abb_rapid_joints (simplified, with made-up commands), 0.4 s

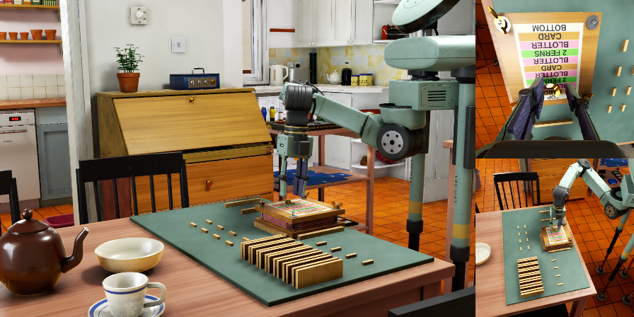R joints 50 108 -75 127 -71 88 150, 586 117 857, 9 3 -100, 94 34 9, 38. Torso joints 545. Base. Camera 946 1600 1199, -14 -98 -16, -99 15 -2
MoveAbsJ [50.1,107.9,-74.6,127.4,-71.1,88.3,149.9], v10, fine, tool0;
g_MoveTo 37.8;
Set_torso [544.8];
Set_base [0.0,0.0,0.0];

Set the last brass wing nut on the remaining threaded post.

MoveAbsJ [50.1,100.8,-71.6,126.4,-73.0,93.7,107.7], v80, fine, tool0;
g_MoveTo 31.9;
Set_base [0.1,0.0,0.0];
